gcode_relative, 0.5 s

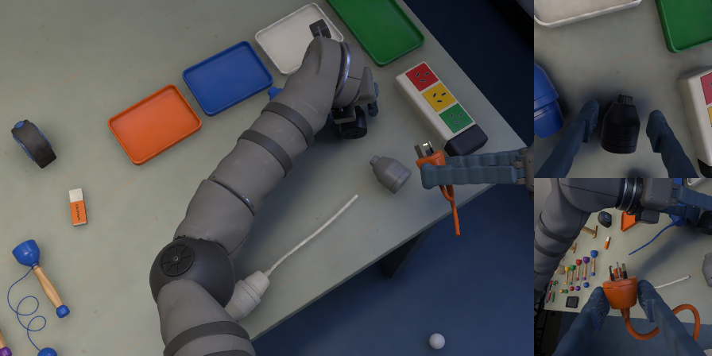R 486 -64 227, 29 83 -48, 45 -56 -70, 34. L 687 -15 45, 22 -28 -94, -12 -96 25, 58. Camera 164 247 1118, 37 -9 -93, -19 -98 2

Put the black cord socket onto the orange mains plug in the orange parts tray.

T1 G91 G1 X0.0 Y0.0 Z0.0 A0.0 B0.0 C0.0 S0.0
T2 G91 G1 X1.9 Y-2.5 Z-8.2 A0.0 B0.0 C0.0 S18.5
